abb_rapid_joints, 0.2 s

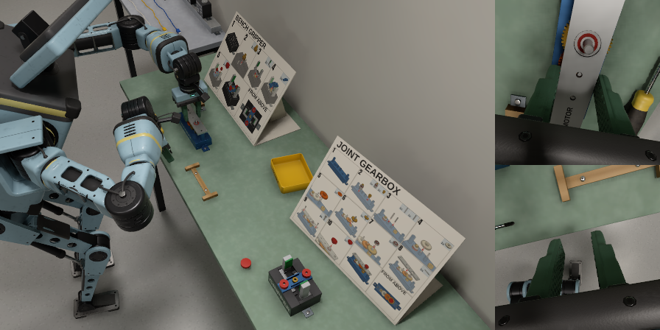R joints 123 54 -83 136 -99 91 72, 422 -195 112, 29 4 -96, 16 -99 1, 29. L joints 120 9 -86 79 -91 95 -10, 540 1 77, -1 1 -100, -98 -18 1, 35. Torso joints 354. Base. Camera 358 -1254 1184, 20 65 -74, 96 -29 0
T_ROB_R: MoveAbsJ [123.2,53.6,-82.8,136.0,-98.8,91.0,72.3], vmax, fine, tool0;
T_ROB_R: g_MoveTo 28.7;
T_ROB_L: MoveAbsJ [120.4,9.0,-85.9,78.5,-90.9,94.6,-10.3], vmax, fine, tool0;
T_ROB_L: g_MoveTo 35.5;
Set_torso [354.4];
Set_base [0.0,0.0,0.0];

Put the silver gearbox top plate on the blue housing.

T_ROB_L: MoveAbsJ [120.4,9.1,-85.9,78.6,-90.9,94.6,-10.2], vmax, fine, tool0;
T_ROB_L: g_MoveTo 50.5;
